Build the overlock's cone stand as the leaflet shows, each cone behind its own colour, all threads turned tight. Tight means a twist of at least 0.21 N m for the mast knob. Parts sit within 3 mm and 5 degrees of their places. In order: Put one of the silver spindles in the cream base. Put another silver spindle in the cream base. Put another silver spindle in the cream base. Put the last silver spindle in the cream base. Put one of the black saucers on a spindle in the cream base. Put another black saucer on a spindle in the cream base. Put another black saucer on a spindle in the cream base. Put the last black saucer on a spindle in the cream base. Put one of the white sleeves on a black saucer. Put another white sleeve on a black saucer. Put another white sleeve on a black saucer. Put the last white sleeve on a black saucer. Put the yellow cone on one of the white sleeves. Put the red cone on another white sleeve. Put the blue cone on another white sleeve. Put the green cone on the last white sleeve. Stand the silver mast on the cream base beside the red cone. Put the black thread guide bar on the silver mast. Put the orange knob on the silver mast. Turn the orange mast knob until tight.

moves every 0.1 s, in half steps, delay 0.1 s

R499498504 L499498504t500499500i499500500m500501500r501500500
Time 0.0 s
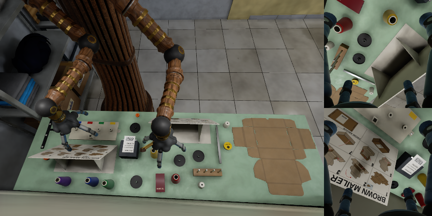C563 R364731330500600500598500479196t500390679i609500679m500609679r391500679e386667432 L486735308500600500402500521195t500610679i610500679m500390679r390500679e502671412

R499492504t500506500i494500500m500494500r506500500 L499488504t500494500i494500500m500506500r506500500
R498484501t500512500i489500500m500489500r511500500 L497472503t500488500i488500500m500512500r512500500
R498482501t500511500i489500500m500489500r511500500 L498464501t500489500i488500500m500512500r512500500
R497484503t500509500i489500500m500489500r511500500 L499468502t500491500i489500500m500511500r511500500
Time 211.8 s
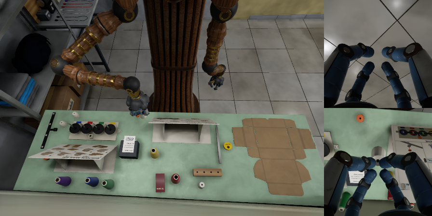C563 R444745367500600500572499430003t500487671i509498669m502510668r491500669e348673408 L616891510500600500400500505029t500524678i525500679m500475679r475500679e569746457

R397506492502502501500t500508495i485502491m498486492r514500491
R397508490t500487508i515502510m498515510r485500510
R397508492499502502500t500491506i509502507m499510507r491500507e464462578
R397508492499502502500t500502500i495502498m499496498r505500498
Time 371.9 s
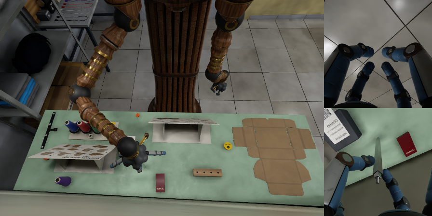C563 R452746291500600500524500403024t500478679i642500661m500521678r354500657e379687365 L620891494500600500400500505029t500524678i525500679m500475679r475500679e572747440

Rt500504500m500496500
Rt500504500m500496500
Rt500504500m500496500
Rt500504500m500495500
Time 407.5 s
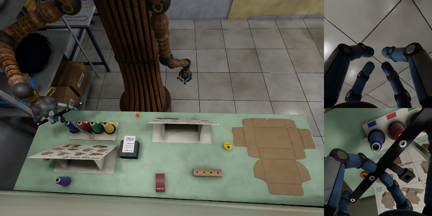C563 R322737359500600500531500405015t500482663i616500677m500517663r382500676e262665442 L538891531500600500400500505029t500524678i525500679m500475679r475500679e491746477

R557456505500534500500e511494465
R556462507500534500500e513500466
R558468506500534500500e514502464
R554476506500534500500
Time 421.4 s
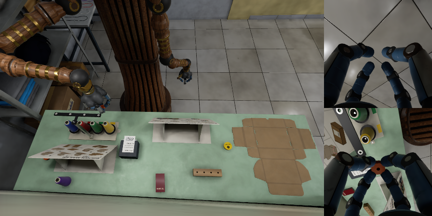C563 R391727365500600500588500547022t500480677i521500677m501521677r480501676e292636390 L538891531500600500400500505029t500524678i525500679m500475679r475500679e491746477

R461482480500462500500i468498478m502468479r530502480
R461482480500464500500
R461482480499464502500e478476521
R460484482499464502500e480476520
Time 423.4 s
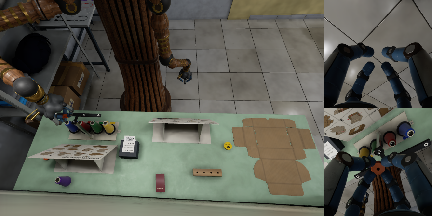C563 R350711344500600501479500598022t500480677i521500677m500521677r480500677e273624411 L538891531500600500400500505029t500524678i525500679m500475679r475500679e491746477

R501498503e500492500
Re500496500
hold
hold
R502522505
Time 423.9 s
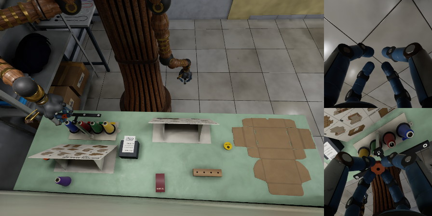C563 R350711344500600500479500598022t500480677i521501677m500521677r480500677e273623411 L538891531500600500400500505029t500524678i525500679m500475679r475500679e491746477

R503546508
R504556511e499530497
R502554510e498528499
R501544507498500499500e498526499 Le502498501
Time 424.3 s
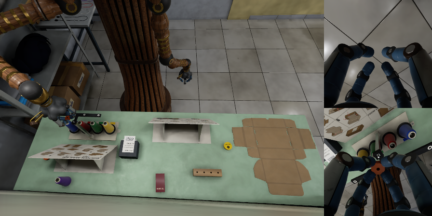C563 R351722345500600500479500598022t500480677i521501677m500521677r479500677e273629411 L538891531500600500400500505029t500524678i525500679m500475679r475500679e490747477

R502532505
R503518503
hold
hold
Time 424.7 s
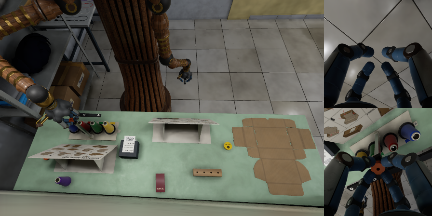C563 R351728346500600500479500598022t500480677i521501677m500521677r479500677e273632410 L538891531500600500400500505029t500524678i525500679m500475679r475500679e491746477

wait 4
R503498503
hold
hold
hold
R499504502m503469480r529503482
R499510502
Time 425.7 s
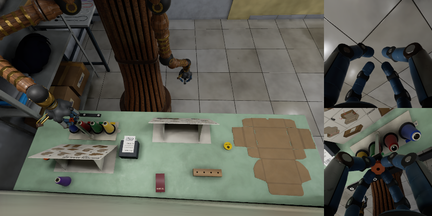C563 R351728346500600500479500598022t500480677i521501677m500521677r479500677e273632410 L538891531500600500400500505029t500524678i525500679m500475679r475500679e491746477

R500512500
R501512498
R501508494
R502504490
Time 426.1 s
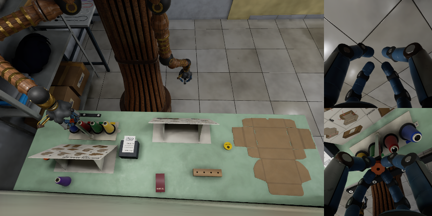C563 R350731345500600500479500598022t500480677i521501677m500521677r479500677e273634410 L538891531500600500400500505029t500524678i525500679m500475679r475500679e491746477

R501500494
hold
hold
hold
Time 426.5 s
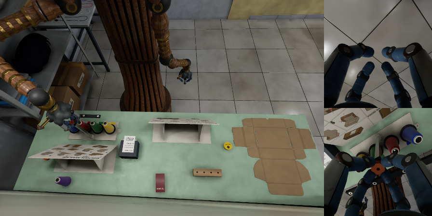C563 R350731344500600500479500598022t500480677i521501677m500521677r479500677e274635409 L538891531500600500400500505029t500524678i525500679m500475679r475500679e491746477

R502500501500514500500i468497478r530504481
R502500501500534500500e501500498
R501498503500560500500
R501498503500584500500
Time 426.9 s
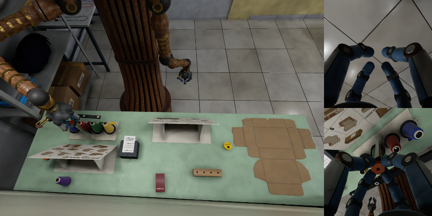C563 R350731344500600500505500600022t500480677i521500677m500521677r479501677e274635410 L538891531500600500400500505029t500524678i525500679m500475679r475500679e491746477

R501500503500592500500e499514502
R501500503500594500500
R504498502500594500500e500510500
R504498502500592500500
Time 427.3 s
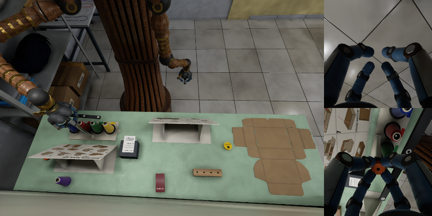C563 R350731344501600500563500577022t500480677i521500677m500522677r479501677e273638410 L538891531500600500400500505029t500524678i525500679m500475679r475500679e491746477

R502500501500592500500i467499477r529502481e503510497
R499498502500594500500
R501498503500594500500
R501498503500594500500e503516499
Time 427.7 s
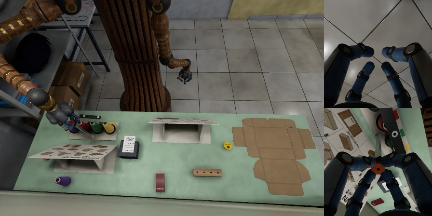C563 R350731344500600500599500516022t500480677i521501677m500521677r479501677e273640411 L538891531500600500400500505029t500524678i525500679m500475679r475500679e491746477

R502498501500592500500
R502498501500592500500e503514499
R501498503500594500500
R501498503500594500500e502516501
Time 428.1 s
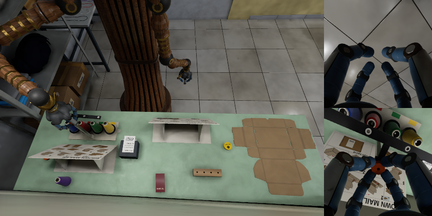C563 R350731344500600500585500447022t500480677i521501677m500521677r479501677e273644411 L538891531500600500400500505029t500524678i525500679m500475679r475500679e491746477

R501498503500592500500
R502498501500592500500e503514499
R502498501500594500500
R501498503500594500500
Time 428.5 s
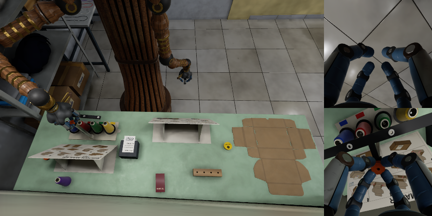C563 R350731344500600500520500402022t500480677i521501677m500521677r479501677e273648412 L538891531500600500400500505029t500524678i525500679m500475679r475500679e490746477

R501498503500592500500e504520500
R502498501500592500500
R502498501500594500500e504522502
R501498503500594500500
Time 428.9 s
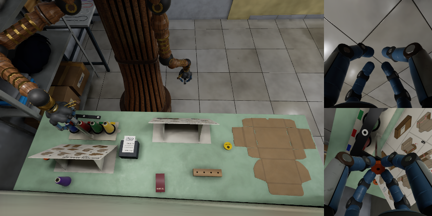C563 R350731344500600500458500409022t500480677i521501677m500521677r479501677e273652413 L538891531500600500400500505029t500524678i525500679m500475679r475500679e490746477

R503498503499594502500e504522502
R503498503499592502500
R502498501500592500500e506524501
R501498503500594500500
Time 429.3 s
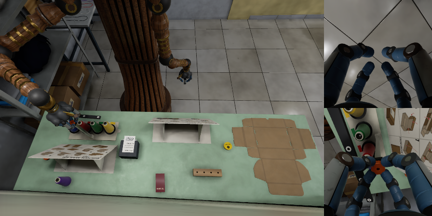C563 R350731344500600501405500468022t500480677i521501677m500521677r479501677e274659414 L538891531500600500400500505029t500524678i525500679m500475679r475500679e490746477

R501498503500594500500e505524504
R501498503499592502500
R502498501499574502500
R503498503500538500500e502510501
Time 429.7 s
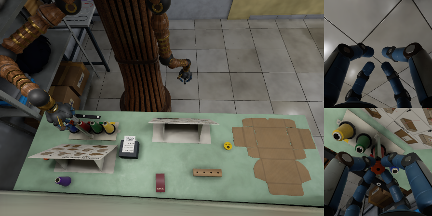C563 R350731344500600500406500534022t500480677i521501677m500522677r479501677e275665415 L538891531500600500400500505029t500524678i525500679m500475679r475500679e491746477

hold
hold
hold
R502498501500500500500t500511494i481500489m501481490r517501491
Rt500501499i498500499m500498499r502500499
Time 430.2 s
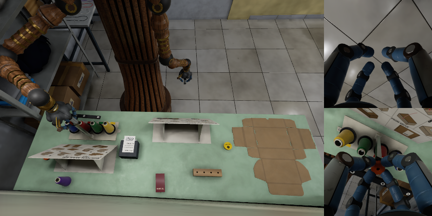C563 R350731344500600500407500538022t500480677i521501677m500522677r479501677e275665415 L538891531500600500400500505029t500524678i525500679m500475679r475500679e490746477

Rt500499500i501500500m500501500r499500500
Rt500499500i501500500m501501500r499501500
Rt500499499i501500499m501501499r499501499
Rt500498499i502500499m501502499r498501499
Rt500493500i507499500m500507500r493500500
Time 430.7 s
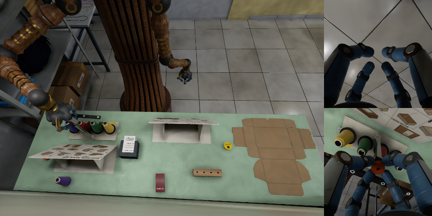C563 R350731344500600501408500538028t500477677i524501677m500524677r476501677e275665415 L538891531500600500400500505029t500524678i525500679m500475679r475500679e490746477

R501498503t500492501i508499501m500507501r492499501
Rt500494502i506499502
Rr497499501
R502498505500494500500t500499501r499500501
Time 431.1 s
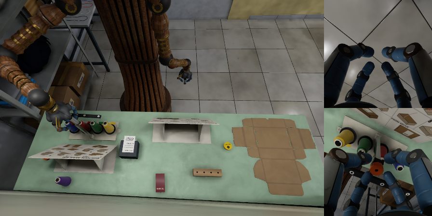C563 R350731344500600500408500538042t500469679i531500679m500531678r469500678e275665415 L538891531500600500400500505029t500524678i525500679m500475679r475500679e490746477

R502498510500480500500
R500496509500456500500
R500496504500428500500e495478498
R501498503500410500500e493468495
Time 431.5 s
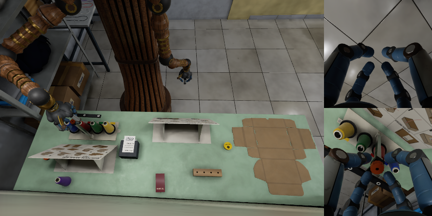C563 R350731345500600501401500514043t500469679i531500679m500531678r468500679e274664415 L538891531500600500400500505029t500524678i525500679m500475679r475500679e490746477

R503500503500406500500
R501498503500406500500e496472494
R501498503500406500500
R501498503500406500500e498474495
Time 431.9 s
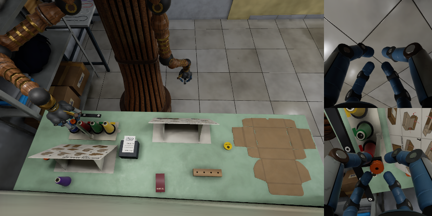C563 R350731345499600500422500437043t500469679i531500679m500531678r468500679e273656414 L538891531500600500400500505029t500524678i525500679m500475679r475500679e490746477

R502498501501404498500
R502498501500404500500e498476495
R501500503500406500500
R501496503500406500500e501476494
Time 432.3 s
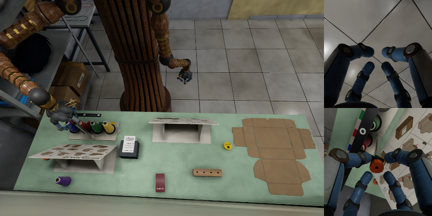C563 R350731345499600500476500403043t500469679i531500679m500531678r468500679e273652413 L538891531500600500400500505029t500524678i525500679m500475679r475500679e491746477

R501496503500406500500
R502498501500406500500e500480496
R502500501500406500500
R501498503500404500500e499480497
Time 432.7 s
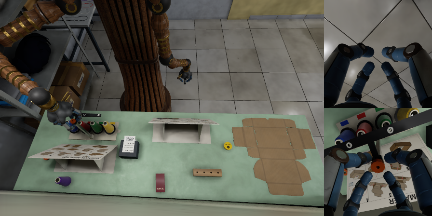C563 R350731345499600500555500417043t500469679i531500679m500531678r468500679e273646412 L538891531500600500400500505029t500524678i525500679m500475679r475500679e491746477

R501498503501404498500
R501496503500406500500e502482495
R501498503500406500500
R501498503500406500500e502484496
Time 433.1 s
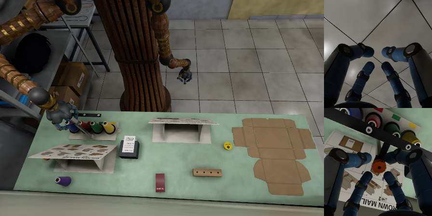C563 R350731345500600500594500467043t500469679i531500679m500531678r468500679e273643412 L538891531500600500400500505029t500524678i525500679m500475679r475500679e491746477

R501498503500408500500
R502498501500410500500e502484495
R502498501500410500500
R501498503500410500500e502486496
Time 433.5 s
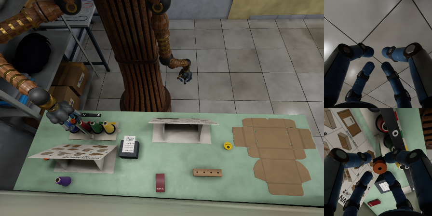C563 R351731345500600500589500545043t500469679i531500679m500531678r468500679e273639411 L538891531500600500400500505029t500524678i525500679m500475679r475500679e491746477

R501498503498410499500
R501498503498410499500e500490500
R501498503500410500500
R502498501500410500500e502484495
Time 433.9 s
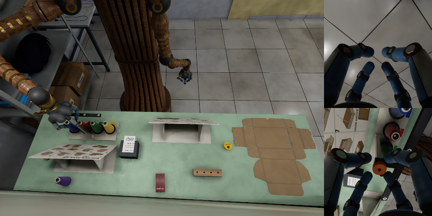C563 R350731345500600500547500588043t500469679i531500679m500531678r468500679e273637411 L538891531500600500400500505029t500524678i525500679m500475679r475500679e491746477

R502498501500410500500
R501498503500408500500
R501498503500408500500e501490498
R501498503498410499500
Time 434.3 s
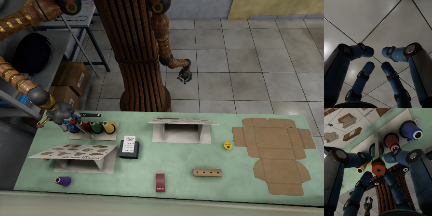C563 R350731345500600500470500595043t500469679i531500679m500531678r468500679e274634410 L538891531500600500400500505029t500524678i525500679m500475679r475500679e491746477

R501498503498416499500e500490500
R501498503500448500500
hold
hold
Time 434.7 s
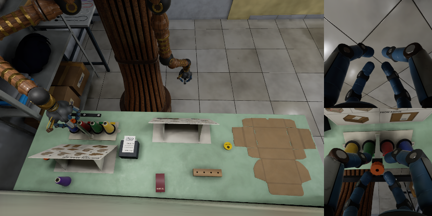C563 R350731345500600500434500575043t500469679i531500679m500531678r468500679e274632409 L538891531500600500400500505029t500524678i525500679m500475679r475500679e491746477

hold
R502498505t500506500i494500500m500496500r505500500
R503498508t500511500i489500500m500490500r511500500
R504498506t500504500i497500500m500497500r503500500
Rt500507497i489500495m500489496r511500495
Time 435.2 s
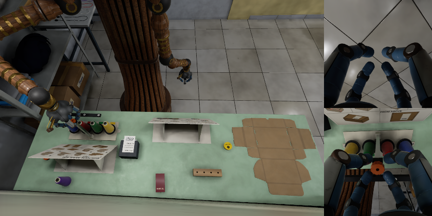C563 R351731346500600500435500576031t500476679i525500679m500526679r474500679e274632410 L538891531500600500400500505029t500524678i525500679m500475679r475500679e491746477

Rt500502500i497500500m500498500r503500500
Rt500504501i497500501m500497501r503500501
Rt500503498i494500497m500494497r506500497
Rt500512492i480500487m500480488r520500487
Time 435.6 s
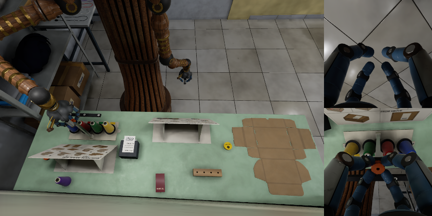C563 R351731346500600500435500576025t500478679i522500679m500523679r477500679e274632410 L538891531500600500400500505029t500524678i525500679m500475679r475500679e491746477

Rt500519487i471500480m500471480r529500480
R502498501500502500500t500519488
R500498496500516500500t500519488i471500480m500472481r529500480
R500498491500532500500t500519488
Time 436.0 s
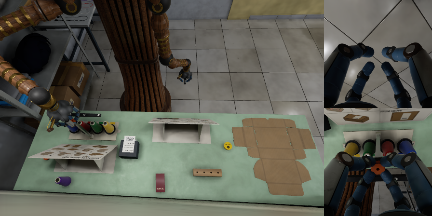C563 R351731346500600500435500576022t500480677i520500677m500521676r479500677e274632409 L538891531500600500400500505029t500524678i525500679m500475679r475500679e491746477

R499498493500558500500i471501480m499472481
R500498500500580500500e501506498
R501498503499590502500
R501498503499592502500
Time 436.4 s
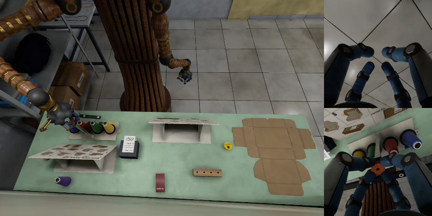C563 R350731344501600500473500596021t500480677i520499677m501520676r480500676e274634409 L538891531500600500400500505029t500524678i525500679m500475679r475500679e491746477

R503498503500592500500e500510500
R501498503500590500500
R502498501500590500500e500508500
R502498501500590500500
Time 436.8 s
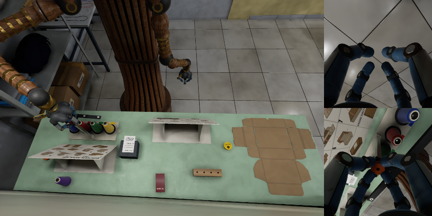C563 R350732344500600500549500587021t500480677i520499677m501520676r480500676e273637410 L538891531500600500400500505029t500524678i525500679m500475679r475500679e491746477

R501498503500590500500
R501498503500592500500e499512502
R501498503500592500500
R501498503502590501500e504508495
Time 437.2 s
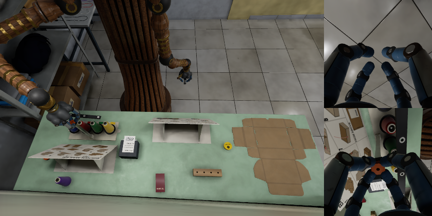C563 R350732344500600500594500534021t500480677i520499677m501520676r480500676e273640411 L538891531500600500400500505029t500524678i525500679m500475679r475500679e491746477

R501498503502590501500
R502498501499592502500i470502480m498472482
R504498502500594500500e503516499
R501498503500594500500
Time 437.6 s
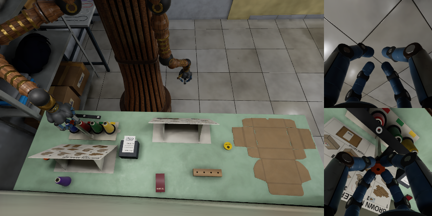C563 R351732344500600500593500464021t500480677i520499677m501520676r480500676e273643411 L538891531500600500400500505029t500524678i525500679m500475679r475500679e490746477

R501498503500594500500
R501498503500594500500e502516501
R501498503500596500500
R502498501500596500500
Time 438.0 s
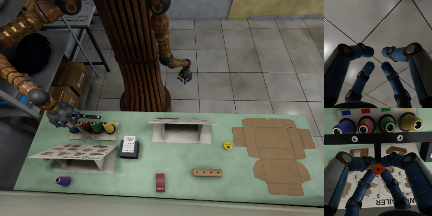C563 R350732344500600500554500416021t500480677i520499677m500520676r480500676e273646412 L538891531500600500400500505029t500524678i525500679m500475679r475500679e491746477

R502498501500594500500e502516501
R501498503499594502500
R501498503500596500500
R501496503500596500500e504522502
